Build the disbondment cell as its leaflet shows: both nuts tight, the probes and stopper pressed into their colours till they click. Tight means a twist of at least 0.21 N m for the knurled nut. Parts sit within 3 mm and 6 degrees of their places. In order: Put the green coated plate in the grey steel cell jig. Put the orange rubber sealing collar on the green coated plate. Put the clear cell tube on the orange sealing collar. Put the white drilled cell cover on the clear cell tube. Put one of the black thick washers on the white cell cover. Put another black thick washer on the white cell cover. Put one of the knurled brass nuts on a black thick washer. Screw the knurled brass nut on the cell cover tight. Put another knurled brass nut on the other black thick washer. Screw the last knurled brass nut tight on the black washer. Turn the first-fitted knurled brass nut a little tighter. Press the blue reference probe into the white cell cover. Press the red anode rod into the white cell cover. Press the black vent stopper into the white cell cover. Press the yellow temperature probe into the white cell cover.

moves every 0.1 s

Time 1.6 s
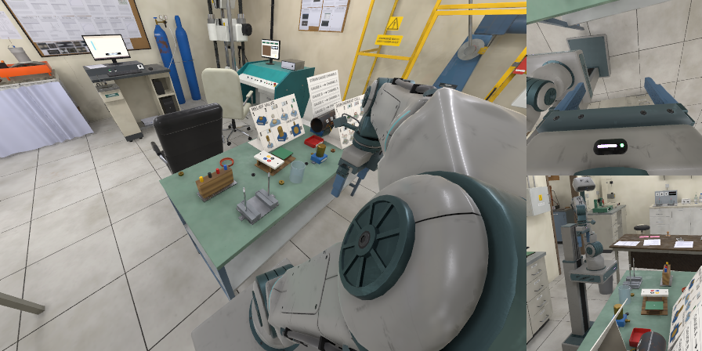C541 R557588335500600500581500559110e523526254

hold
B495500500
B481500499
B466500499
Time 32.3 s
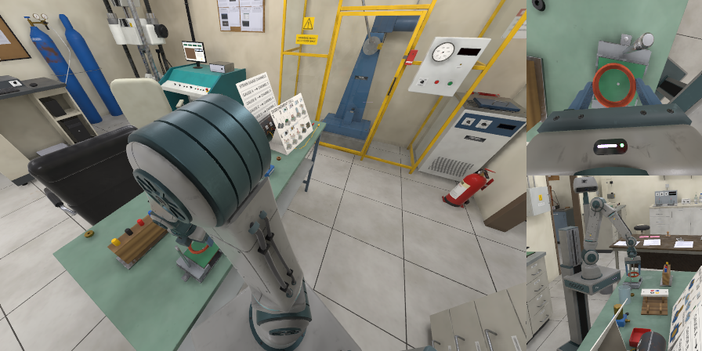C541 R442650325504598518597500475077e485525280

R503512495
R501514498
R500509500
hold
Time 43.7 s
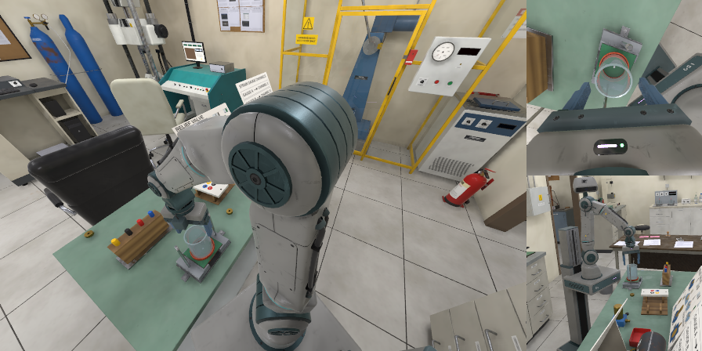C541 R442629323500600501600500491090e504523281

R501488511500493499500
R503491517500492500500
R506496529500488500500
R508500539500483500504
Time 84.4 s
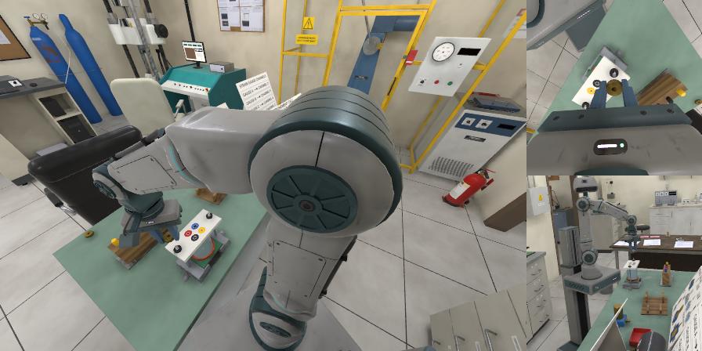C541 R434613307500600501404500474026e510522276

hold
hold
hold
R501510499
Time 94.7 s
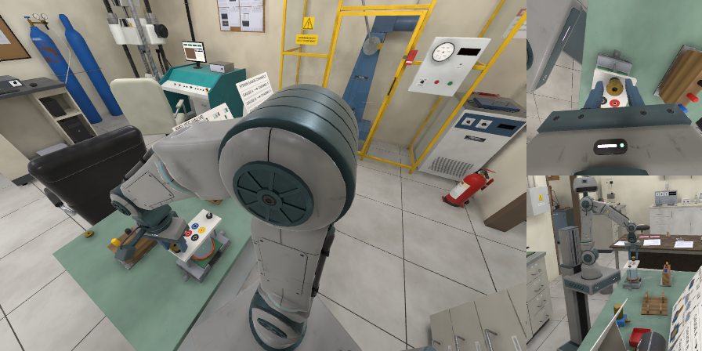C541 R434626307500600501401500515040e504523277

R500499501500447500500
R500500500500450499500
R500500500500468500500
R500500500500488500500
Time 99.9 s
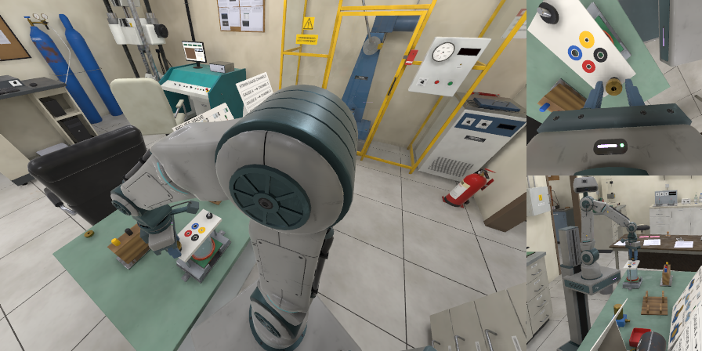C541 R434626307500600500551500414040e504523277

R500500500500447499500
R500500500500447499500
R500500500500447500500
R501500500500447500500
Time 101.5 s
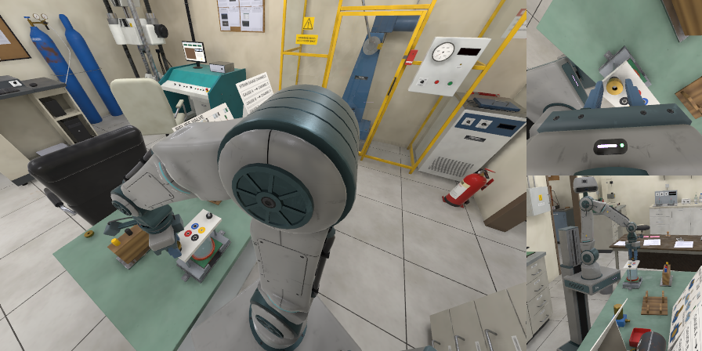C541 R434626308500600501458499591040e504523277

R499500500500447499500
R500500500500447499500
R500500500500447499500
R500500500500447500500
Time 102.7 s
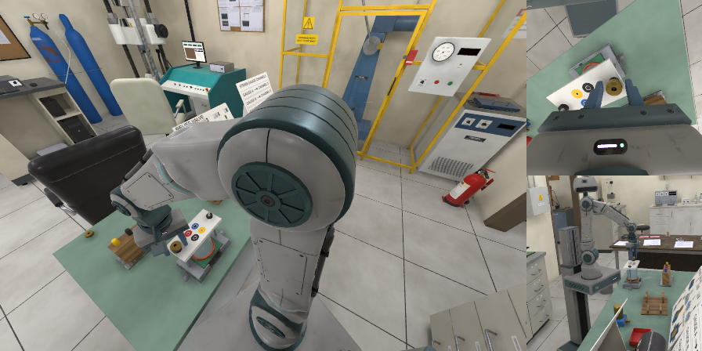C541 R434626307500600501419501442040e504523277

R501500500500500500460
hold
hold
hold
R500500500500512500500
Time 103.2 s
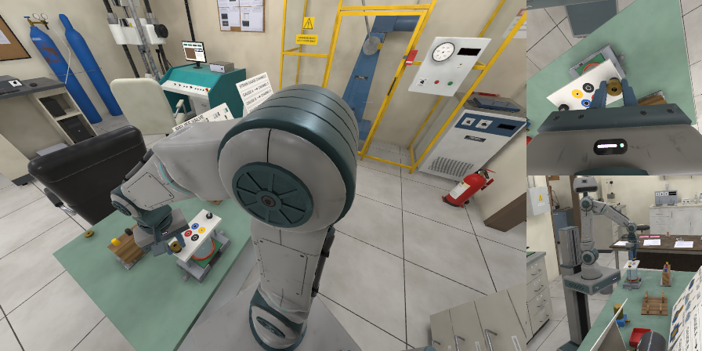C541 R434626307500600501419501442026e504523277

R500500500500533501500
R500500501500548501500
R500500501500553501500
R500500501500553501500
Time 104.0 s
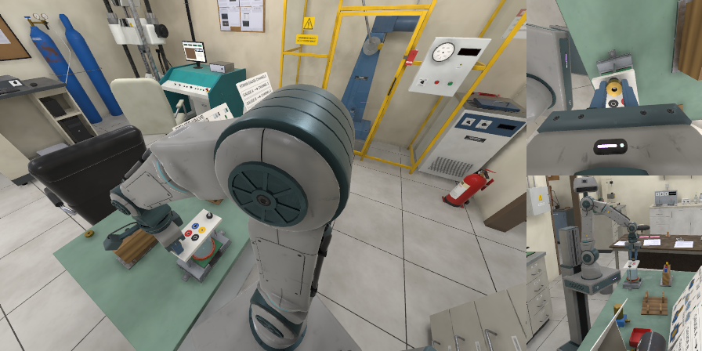C541 R434626308501600500428500569026e504523277

R501500501501554501500
R501500501501554501500
R502500500501553501500
R502500500501553501500
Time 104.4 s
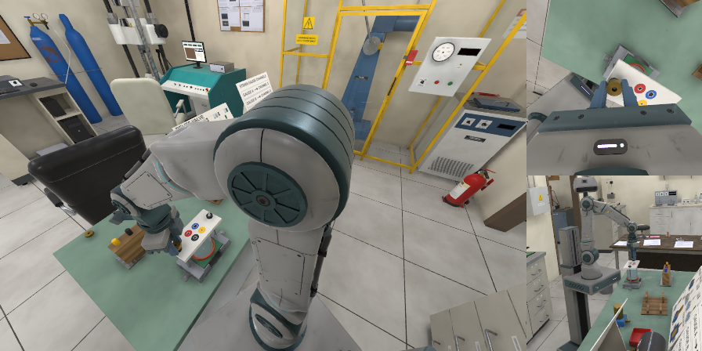C541 R434626308501600500498500600026e503523277

R502500500501553501500
R502500500501553501500
R502500500501553501500
R502500500501553501500
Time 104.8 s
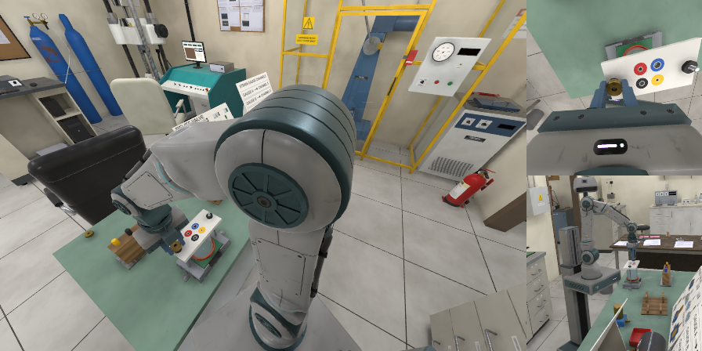C541 R434626308500600500569500572026e503523277

R502500499501554500500
R502500499500554500500
R501500499500553501500
R501500499501553501500
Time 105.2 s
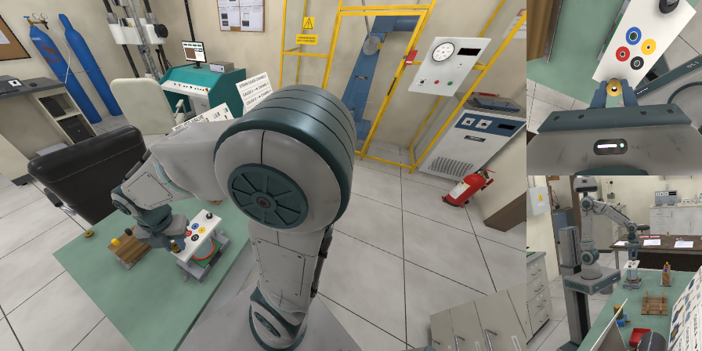C541 R434626308500600500600500502026e503523277

R501500499501553501500
R501500499500553501500
R501500499500553501500
R500500499501553501500
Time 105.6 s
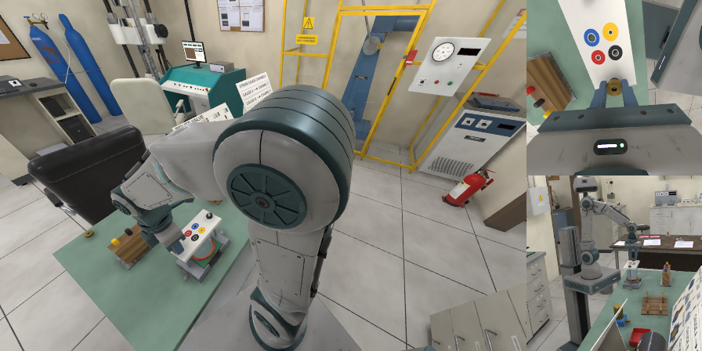C541 R434626308501600500578500438026e503523277

R500500499501553501500
R500500499501553502500
R500500499501553502500
R500500499501542501500
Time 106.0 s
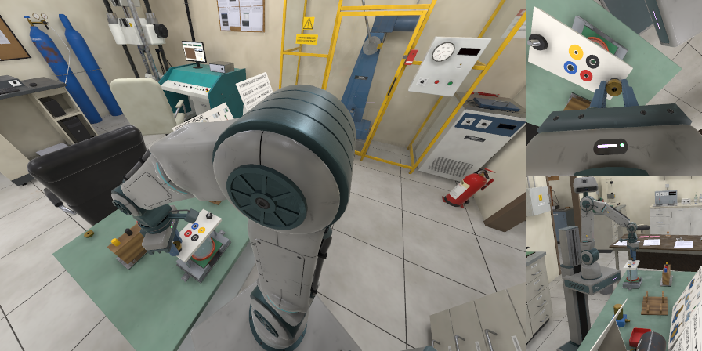C541 R434626307500600500502500400026e503523277

R500500500501521501500
hold
hold
R500500500501500500514
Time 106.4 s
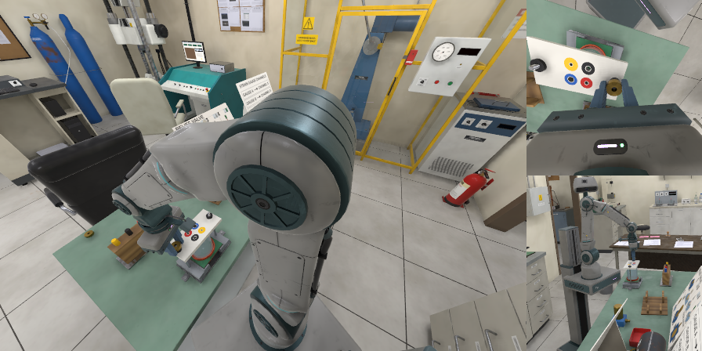C541 R434626308500600500483500401026e503523277

hold
hold
hold
R500499500500496500500
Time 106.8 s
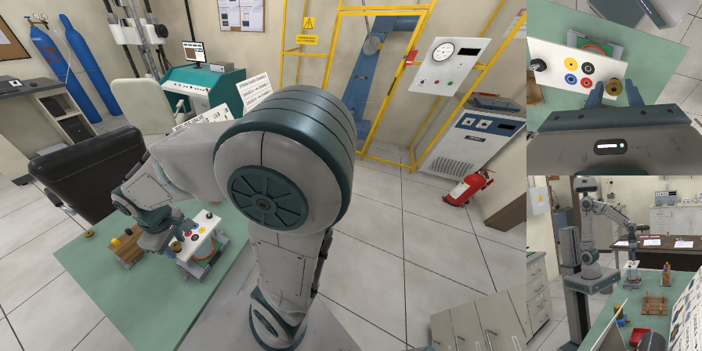C541 R434627308500600501483501401040e503523277

R500500500500478500500
R500500500500459500500
R500500500500449500500
R500500500500447499500
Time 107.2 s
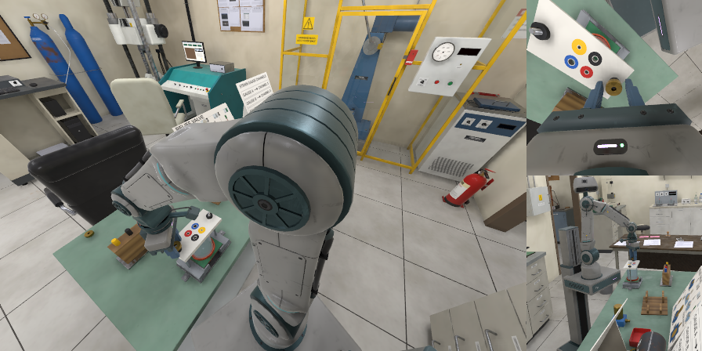C541 R434626307500600501524501403040e503523276

R500500500500447499500
R500500500500447499500
R500500500500447499500
R500500500500447499500
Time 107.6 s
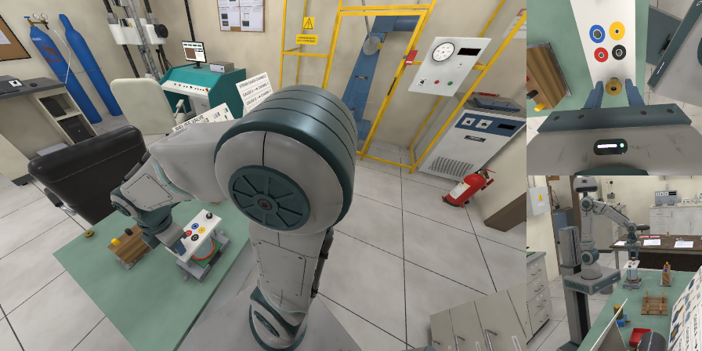C541 R434626307500600501590500457040e503523277

R500500501499447500500
R500500501499447500500
R500500500500447499500
R500500499501447499500
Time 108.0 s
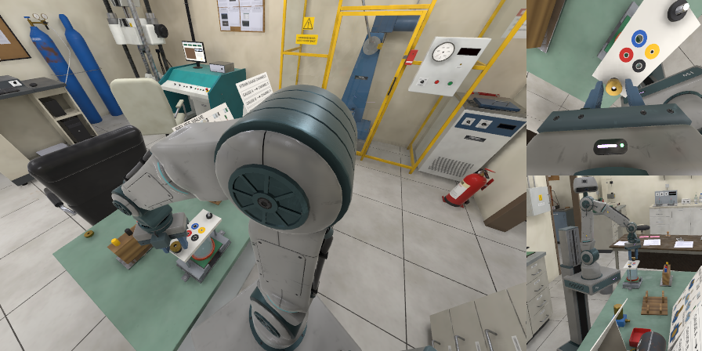C541 R434626308500600501594500533040e503523277

R500500500500447499500
R501499500500447499500
R500500501500447499500
R500500500500446500500
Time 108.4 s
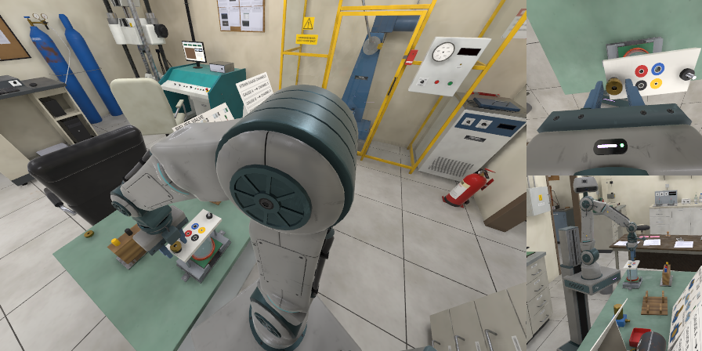C541 R434626307500600501552499585040e504523277

R500500500500446500500
R500500500500447499500
R500500500500447499500
R500500500500447499500
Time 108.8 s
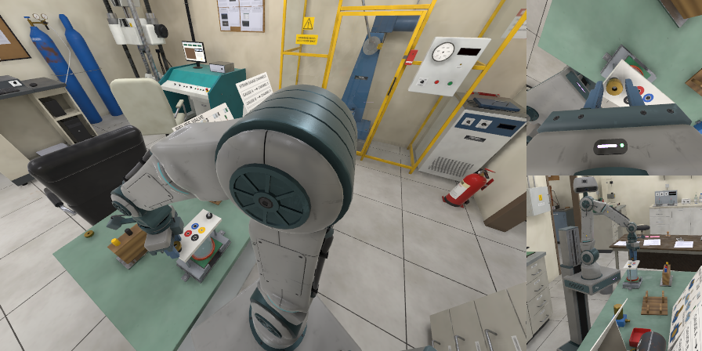C541 R434626308500600501467499594040e504523277

R501500500500447499500
R500500500500447499500
R500500500500447500500
R500500500500447500500
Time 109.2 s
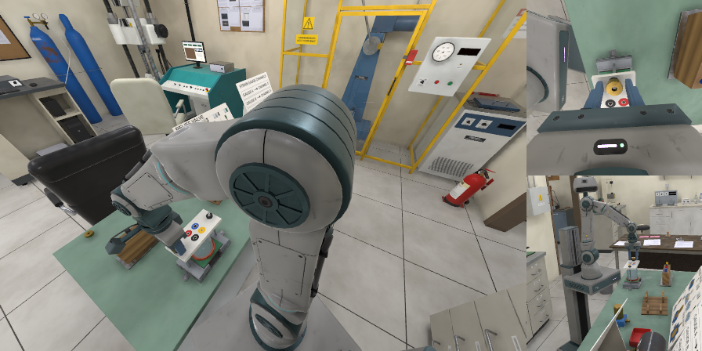C541 R434626307500600501410500543040e504523277

R500500500500447499500
R500500500500447499500
R500500500500447500500
R501499500500450500500
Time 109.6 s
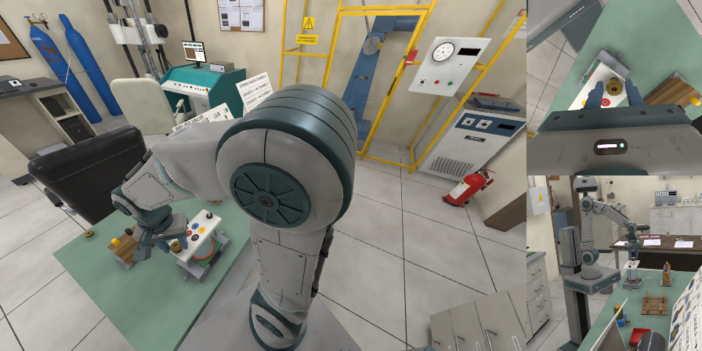C541 R434626307500600501406500467040e504523277

R500500500500468500500
hold
hold
hold
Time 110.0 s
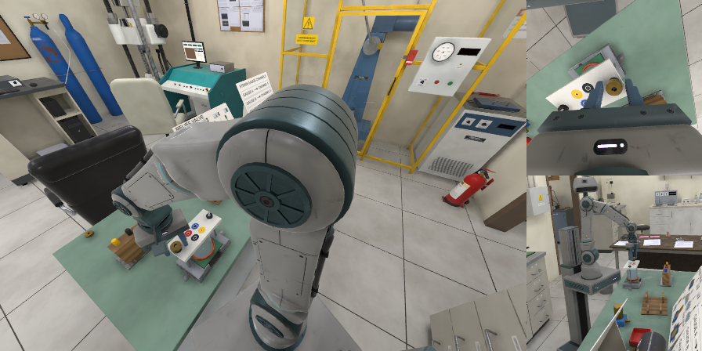C541 R434627307500600501419500442040e504523277

R500500500500500500460
hold
hold
hold
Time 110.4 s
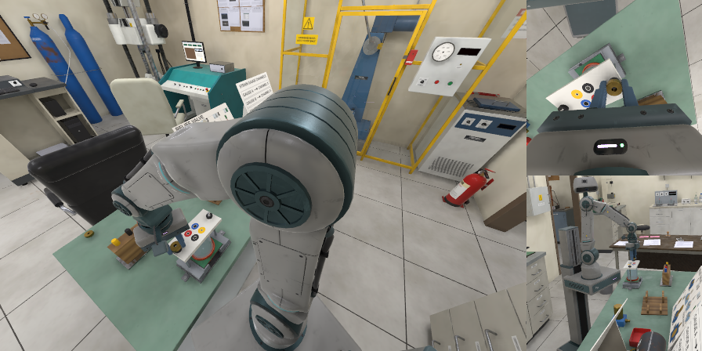C541 R434627307500600501419500442026e504523277

R500499500500512500500
R500500500500533500500
R500500500500548500500
R500500501500552500500
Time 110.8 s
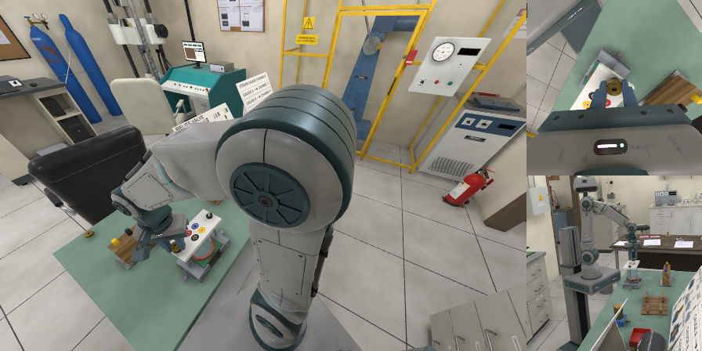C541 R434627307500600501402500479026e503523277

R500500501500553501500
R501500501500553501500
R501500501500553501500
R501500501500553501500
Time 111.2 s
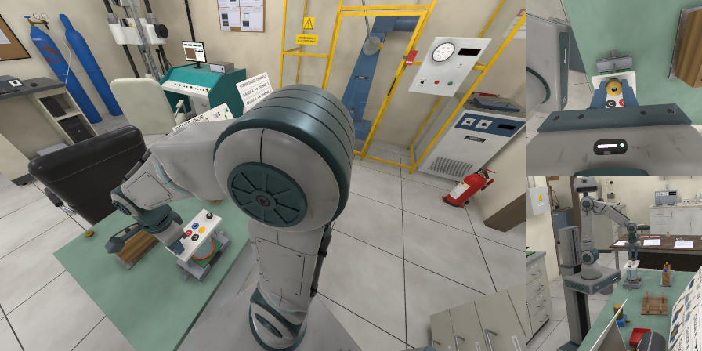C541 R434627308501600500421501562026e503523277

R501500500501554501500
R501500500501554501500
R501500500501553502500
R501500500501553501500
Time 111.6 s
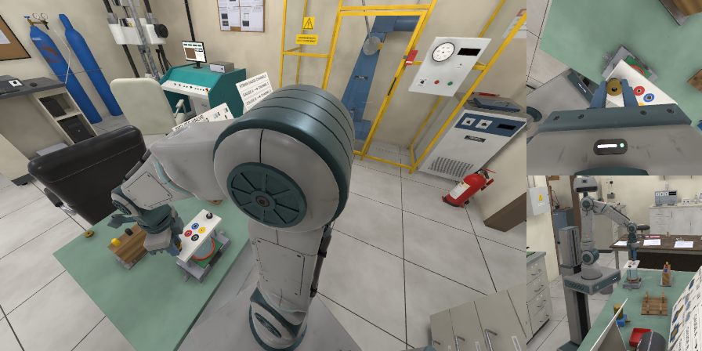C541 R434627308500600500479500598026e503523277

R501500500501553501500
R501499500501553501500
R501499500501553501500
R501499500501554501500
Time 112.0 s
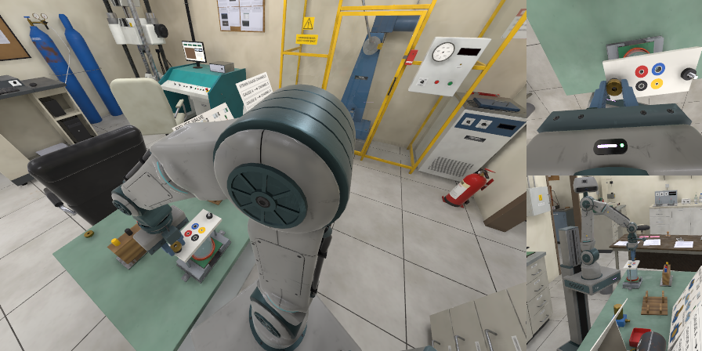C541 R434627308500600500554500584026e503523277

R501499500501554501500
R501499500501553501500
R501500500501553501500
R501500500500553501500
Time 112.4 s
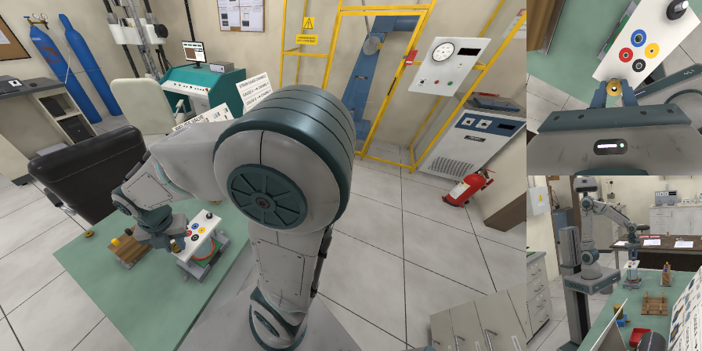C541 R434627308500600500599500511026e503523277

R501500499500553501500
R501500499500553501500
R501500499500553501500
R501499499501553501500
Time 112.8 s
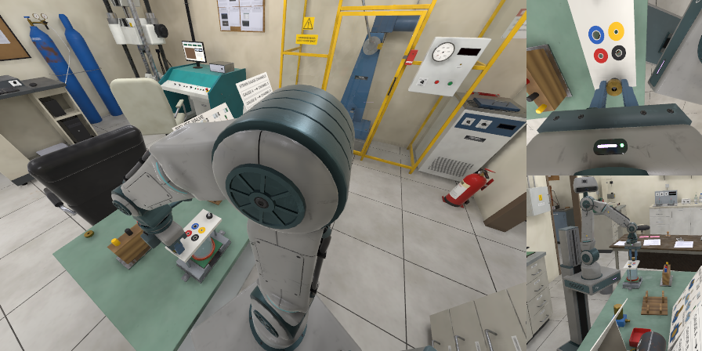C541 R434627308501600500579499438026e503523277

R501499499501553501500
R500499499501554501500
R500499500501554501500
R500499500501553501500
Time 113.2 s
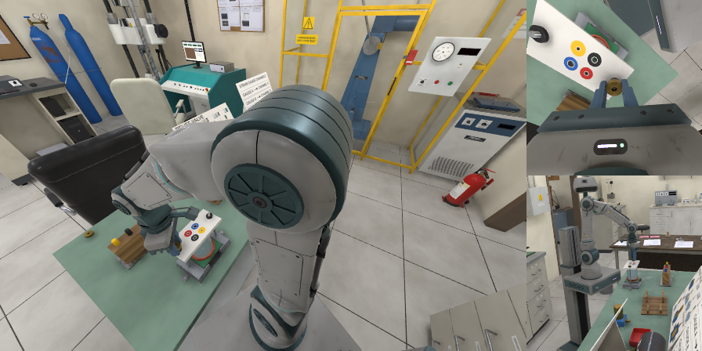C541 R434627308501600499511499401026e503523277

R500499500501541501500
R500499500501520501500
R500499500502506501500
hold
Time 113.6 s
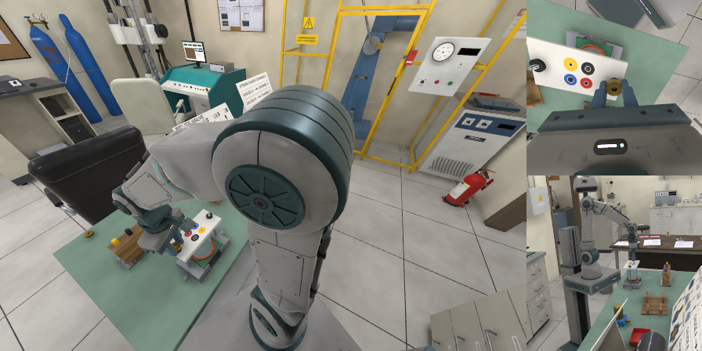C541 R434627307500600500483500401026e503523277

hold
hold
R500499500501499500514
hold
hold
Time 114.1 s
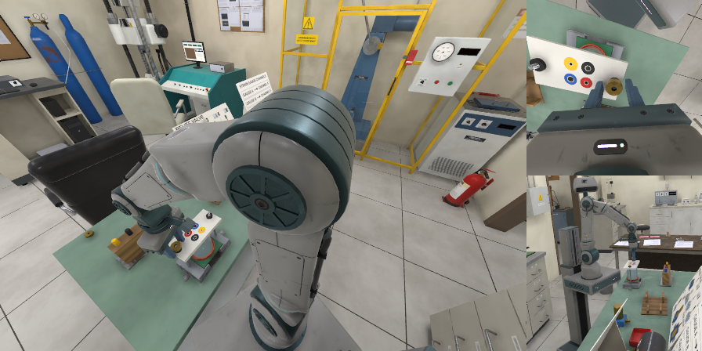C541 R434627308500600500484500401040e503523277

hold
R500501500500489500500
R500500500500468500500
R500500500500452500500
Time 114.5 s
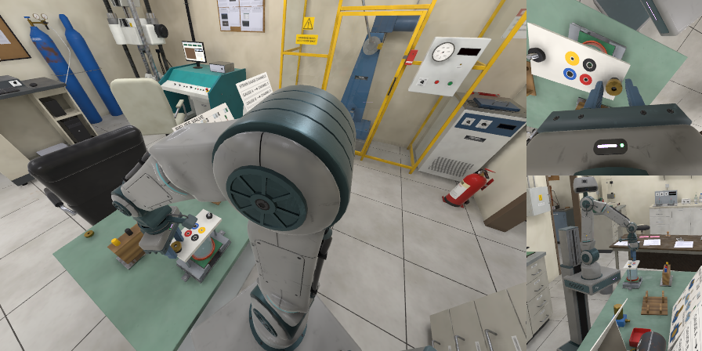C541 R434627308500600501505501400040e503523276

R501500500500447499500
R501500500500447499500
R500500500500447499500
R500500500500447500500
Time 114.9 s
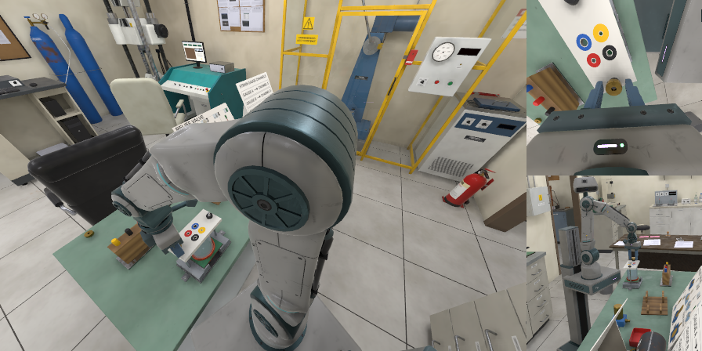C541 R434627308500600501567501426040e503523276

R500500500500447500500
R500500500500447499500
R500500500500447499500
R500500501500447499500
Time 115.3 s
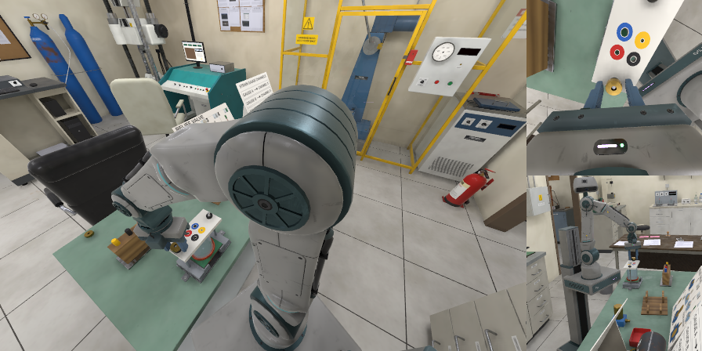C541 R434627307500600501600500495040e503523277

R500500500500447499500
R500500500500447499500
R500500500500447499500
R500500500500447499500
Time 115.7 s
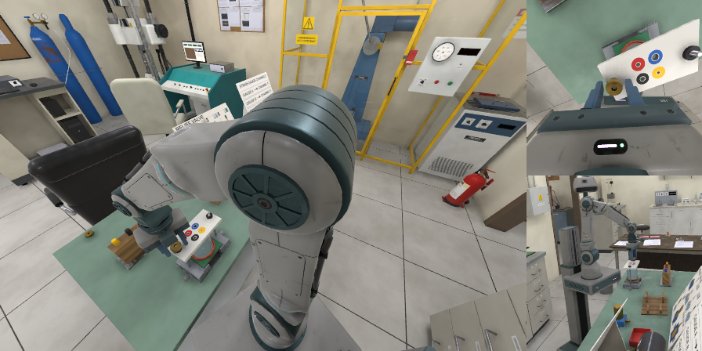C541 R434627308500600501568499574040e503523277

R500500500500447499500
R500500500500447500500
R501500500500447500500
R501500500500447499500
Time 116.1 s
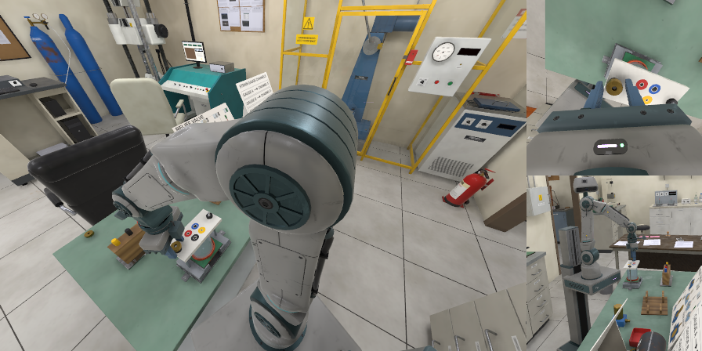C541 R434627308499600501506499600040e504523277

R500500500500447499500
R499500501500458499500
R500499500500479500500
hold
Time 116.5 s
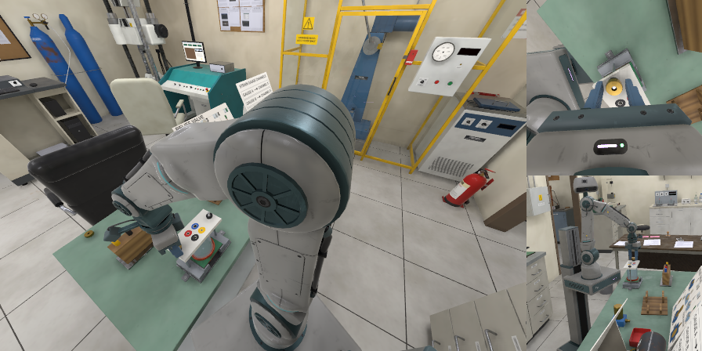C541 R434627308500600501443500582040e503523277

hold
hold
R500500500500500500460
hold
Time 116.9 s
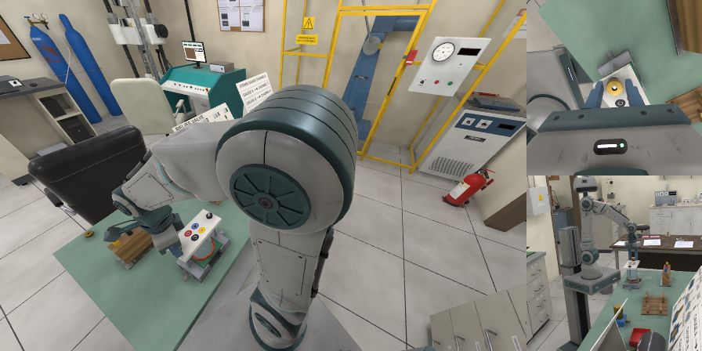C541 R434627308500600501442499581040e504523277

hold
hold
R501500500500512500500
R501500500500532500500
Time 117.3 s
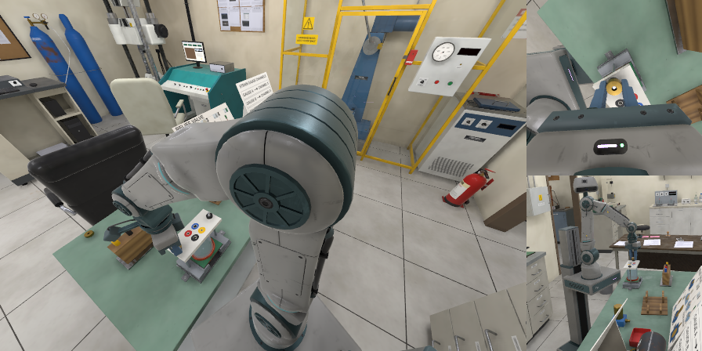C541 R434627308500600501443499582026e504523277

R501500500500547500500
R501500500500552501500
R500500500500553501500
R500500500500553501500
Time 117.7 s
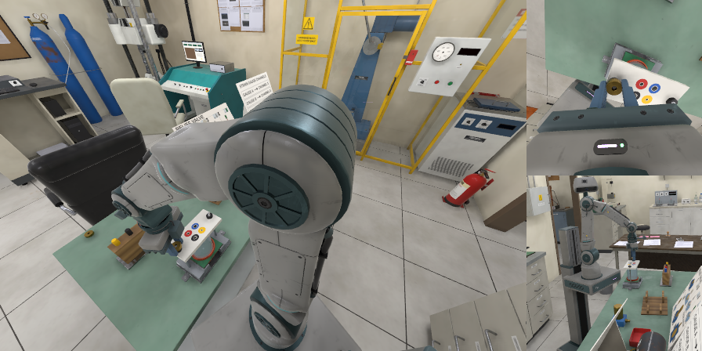C541 R434627308500600501517499599026e503523277

R500500500500553501500
R500500500500553501500
R500500500500553501500
R500500500501552501500
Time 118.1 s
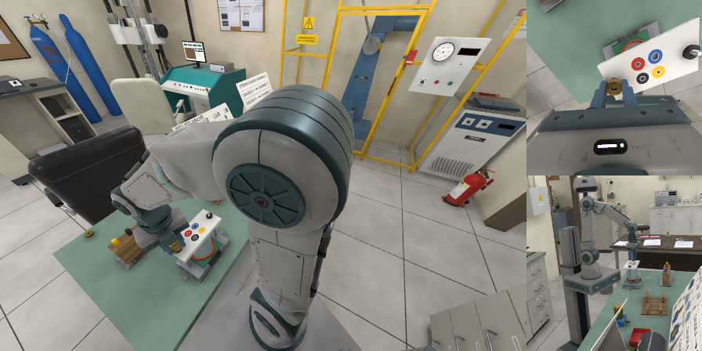C541 R434627308501600500575499566026e503523277

R500500500501552501500
R500500500501553501500
R501500500501553501500
R501500500501552501500
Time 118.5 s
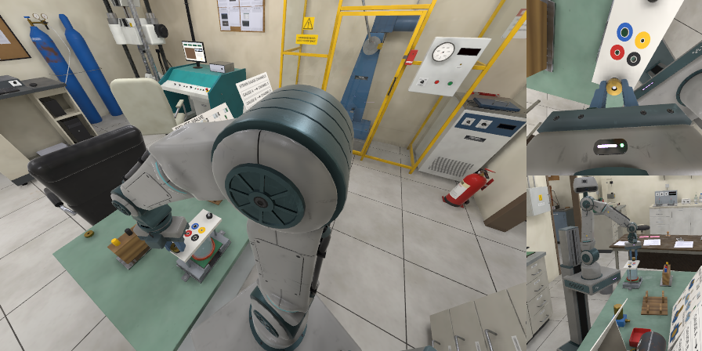C541 R434627307501600500599499485026e503523277

R501500500501552501500
R501500500501553501500
R501500500501553501500
R501500500501552501500
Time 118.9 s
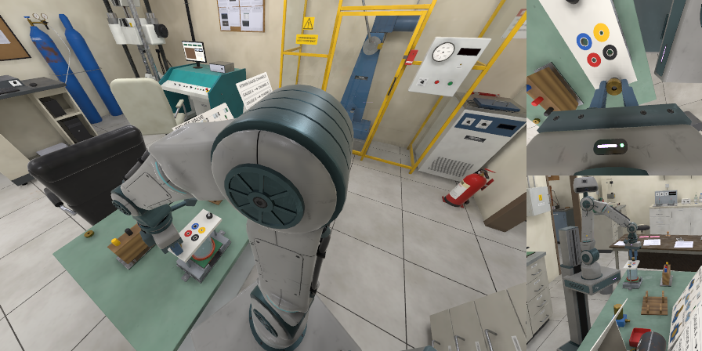C541 R434627307501600500560499420026e503523277

R501500500501541501500
R501500500501521501500
hold
hold
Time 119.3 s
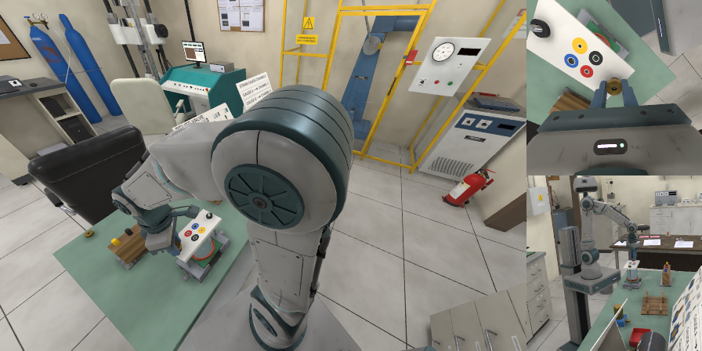C541 R434627307501600499526499403026e503523277

R501500500501499501514
hold
hold
hold
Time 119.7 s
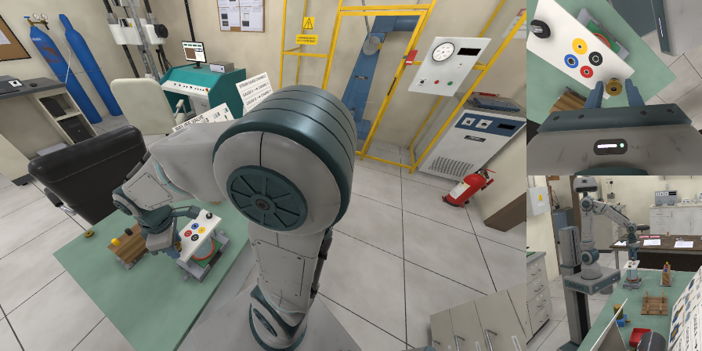C541 R434627308500600500527500404040e503523277

R500499501
R500490500
R500481500
R498482501501498500500
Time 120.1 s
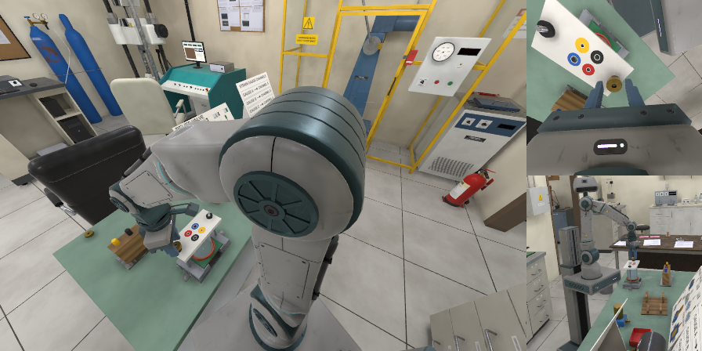C541 R434623308500600500527500404040e505522275

R495488502501496500500
R489493504501493501500
R483495505501491501500
R473498508502487502500
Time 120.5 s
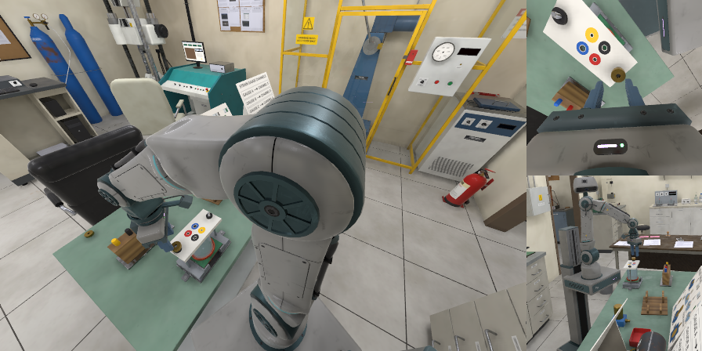C541 R430619309498600502536502407040e504523276

R465500510503484502500
R461503512504482502500
R461505512504481502500
R461507511505481502500e472506515
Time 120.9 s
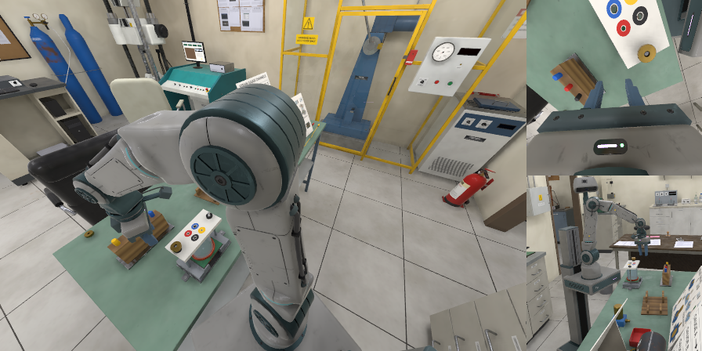C541 R416619313495600505555507417040e493524284

R462508511505482503500
R462508510505482502500
R462508512505482502503
R462509512505482501500
